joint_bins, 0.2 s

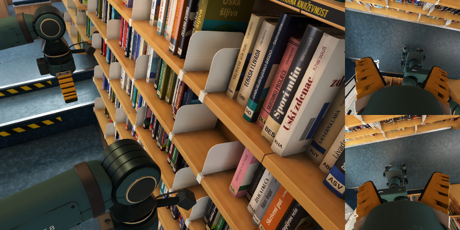R joints -15 22 -8 72 -17 89 9, 561 -211 1250, 0 0 -100, 0 -100 0, 87. L joints -4 15 1 70 -20 96 3, 523 284 1296, 0 0 -100, 0 -100 0, 87. Torso joints 103. Camera 508 -475 1745, 32 72 -61, 91 -42 -1

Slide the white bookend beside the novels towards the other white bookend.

128 128 128 128 128 128 128 254 128 128 128 128 128 128 128 137 128
